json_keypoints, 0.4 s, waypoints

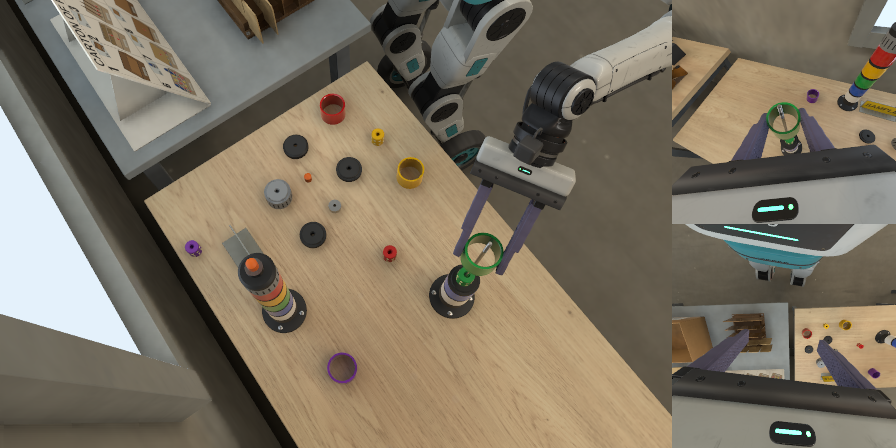R 300 53 482, 0 0 -100, 0 100 0, 128. L 371 690 308, 55 45 -70, 64 -77 0, 55. Base. Camera 632 824 1132, -10 -31 -94, -91 41 -4
{"right": {"points": [300.4, 52.7, 602.2, 300.3, -21.3, 482.2, 300.4, 126.7, 482.2]}, "left": {"points": [305.4, 635.6, 392.8, 395.1, 661.1, 308.5, 347.4, 718.9, 308.5]}, "base": [0.0, 0.0, 0.000]}

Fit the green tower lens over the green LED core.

{"right": {"points": [300.2, 52.6, 602.0, 300.2, -21.4, 482.0, 300.2, 126.6, 482.1]}, "left": {"points": [305.3, 635.7, 300.9, 394.2, 662.0, 216.6, 348.2, 717.8, 216.5]}}
